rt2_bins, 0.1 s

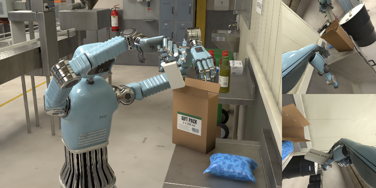R 658 93 351, 68 -44 -59, 70 64 32, 23, tips 17 55 128, 16 120 128, 7 69 77, -9 64 58, -21 62 51. L 463 413 211, 7 11 -99, -91 42 -2, 108, tips 16 -23 126, 25 -155 127, 6 -155 127, -11 -156 122, -28 -156 103. Camera 1603 -606 618, -81 49 -30, 52 85 -1

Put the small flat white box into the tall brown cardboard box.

0 120 141 134 119 118 127 235 128 128 128 128 128 128 128 128 128 128 128 128 128 128 128 129 130 137 130 128 118 0 128 128 128 128 128 128 128 128 128 128 128 128 128 128 128
